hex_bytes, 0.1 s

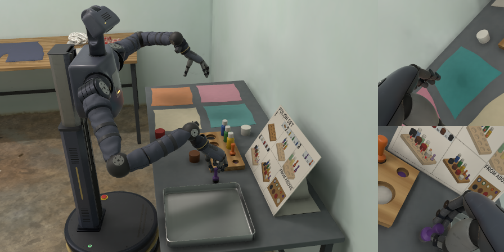R 102 995 1343, 0 100 0, 100 0 -1, 12, tips 15 33 124, 24 60 125, 6 61 124, -10 41 57, -22 41 52. L 28 828 1968, 0 100 0, -100 0 9, 96, tips 15 12 123, 21 -106 124, 4 -106 125, -13 -107 122, -28 -104 102. Base. Camera 1070, -1 50 86, 100 1 0

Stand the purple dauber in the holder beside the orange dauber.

82581C76F800800800FFF800800800800800800800800800800800800800800800800800800800800800000800800800800800800800800800800800800800800800800800800
